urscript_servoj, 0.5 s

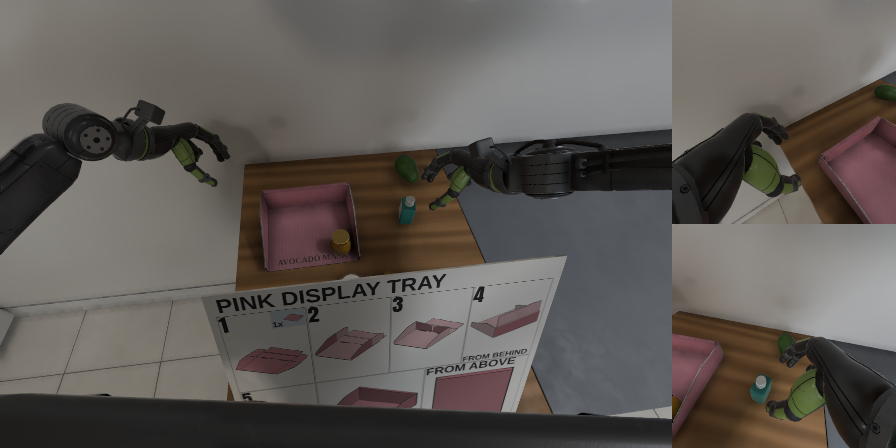R joints 114 50 -145 110 32 -15 116, 507 -183 102, 0 48 -88, 100 0 0, 61, tips 15 9 125, 24 85 126, 6 85 125, -10 40 66, -22 39 60. L joints 39 61 -37 103 73 -55 36, 521 261 138, -1 -46 -89, -100 3 0, 56, tips 15 -11 124, 24 -82 125, 6 -83 125, -10 -41 66, -21 -39 60. Torso joints 458. Base. Head 2 56. Camera 94 3 575, 56 2 -83, 3 -100 0
servoj([1.9955, 0.8772, -2.5331, 1.9226, 0.5580, -0.2646, 2.0302]) # right
rq_move(92) # right
set_thumb([0.015, 0.009, 0.125]) # right
set_index([0.024, 0.085, 0.126]) # right
set_middle([0.006, 0.085, 0.125]) # right
set_ring([-0.010, 0.040, 0.066]) # right
set_little([-0.022, 0.039, 0.060]) # right
servoj([0.6832, 1.0689, -0.6435, 1.7994, 1.2735, -0.9685, 0.6322]) # left
rq_move(106) # left
set_thumb([0.015, -0.011, 0.124]) # left
set_index([0.024, -0.082, 0.125]) # left
set_middle([0.006, -0.083, 0.125]) # left
set_ring([-0.010, -0.041, 0.066]) # left
set_little([-0.021, -0.039, 0.060]) # left
set_torso([0.458])
set_base([0.000, 0.000, 0.0000])
set_head([0.0343, 0.9729])

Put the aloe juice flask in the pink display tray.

servoj([1.6275, 0.8924, -2.2108, 1.9087, 0.4165, -0.4793, 2.0629]) # right
rq_move(114) # right
set_thumb([0.015, 0.013, 0.125]) # right
set_index([0.024, 0.081, 0.126]) # right
set_middle([0.006, 0.080, 0.125]) # right
servoj([0.6859, 1.0695, -0.6424, 1.8002, 1.2752, -0.9717, 0.6330]) # left
set_middle([0.006, -0.082, 0.125]) # left
set_torso([0.457])
set_base([0.000, 0.000, -0.0001])
